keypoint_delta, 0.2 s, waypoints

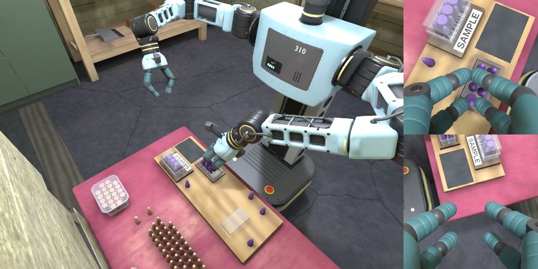R -143 506 679, 21 87 -46, -91 0 -41, 28, tips 19 -22 131, 19 22 131, -19 22 131, -19 -23 131. L 33 596 449, -45 87 22, 44 0 90, 0, tips 19 6 130, 19 -7 130, -19 -9 131, -19 12 131. Base. Camera 710, 0 73 68, 100 0 0

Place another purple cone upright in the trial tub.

R500500500t500500500i500500500m500500500r500500500 L499511499502500504498500496t500499499i500503499m500505498r500495498 B500500500
